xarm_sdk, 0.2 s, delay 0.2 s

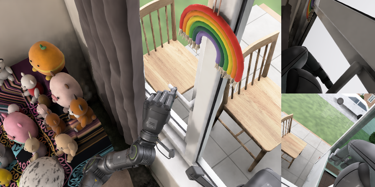R 592 54 1618, 0 0 -100, 100 0 0, 114, tips 18 -13 147, 25 124 148, 5 125 149, -15 125 145, -33 123 122. L 726 473 1368, 88 47 -5, -4 -3 -100, 4, tips 18 -37 148, 20 -65 147, 8 -53 75, -12 -51 66, -26 -50 61. Camera 361 46 2291, 25 46 -86, 83 -56 -6
right.set_servo_cartesian([591.8, 54.4, 1617.8, -179.8, 0.2, 89.9])
right.set_gripper_position(850)
right.move_thumb(17.7, -12.7, 147.0)
right.move_index(25.1, 124.1, 148.4)
right.move_middle(4.7, 124.6, 149.1)
right.move_ring(-14.9, 125.1, 144.7)
right.move_little(-33.4, 123.0, 122.4)
left.set_servo_cartesian([726.4, 473.4, 1368.1, -93.1, -0.4, -61.6])
left.set_gripper_position(32)
left.move_thumb(17.8, -37.2, 148.2)
left.move_index(19.8, -65.2, 147.4)
left.move_middle(8.0, -53.2, 75.1)
left.move_ring(-11.8, -50.8, 66.4)
left.move_little(-26.0, -49.6, 60.6)

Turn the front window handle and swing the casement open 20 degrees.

right.set_servo_cartesian([591.9, 54.6, 1617.7, -179.8, 0.2, 89.9])
left.set_servo_cartesian([782.5, 468.6, 1369.6, -93.9, -0.7, -64.8])
left.set_gripper_position(0)
left.move_thumb(21.4, -60.2, 140.8)
left.move_index(21.7, -53.6, 143.2)
left.move_middle(8.0, -53.3, 75.0)
left.move_ring(-12.0, -51.2, 66.1)
left.move_little(-25.3, -49.2, 60.8)
